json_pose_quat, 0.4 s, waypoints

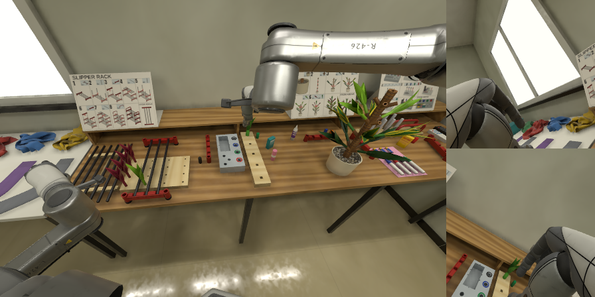R 598 54 414, 27 11 -96, 94 19 28, 14, tips 15 29 134, 17 72 136, 7 47 80, -11 43 71. L 353 638 261, 34 64 -68, -15 -68 -72, 14, tips 15 -29 134, 17 -72 135, 7 -47 80, -11 -44 71. Base. Camera 135 20 713, 71 16 -69, 22 -98 0
{"right": {"position": [0.598, 0.054, 0.414], "rotation": [0.069, 0.625, 0.767, 0.128], "gripper": 0.014, "thumb": [0.015, 0.029, 0.134], "index": [0.017, 0.072, 0.136], "middle": [0.007, 0.047, 0.080], "ring": [-0.011, 0.043, 0.071]}, "left": {"position": [0.353, 0.638, 0.261], "rotation": [0.375, -0.907, 0.138, -0.131], "gripper": 0.014, "thumb": [0.015, -0.029, 0.134], "index": [0.017, -0.072, 0.135], "middle": [0.007, -0.047, 0.080], "ring": [-0.011, -0.044, 0.071]}, "base": [0.000, 0.000, 0.000]}

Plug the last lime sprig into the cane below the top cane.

{"right": {"index": [0.017, 0.072, 0.135], "middle": [0.007, 0.046, 0.079], "ring": [-0.011, 0.043, 0.072]}, "left": {"rotation": [0.373, -0.907, 0.143, -0.131], "ring": [-0.011, -0.043, 0.070]}, "base": [-0.040, 0.113, 0.040]}
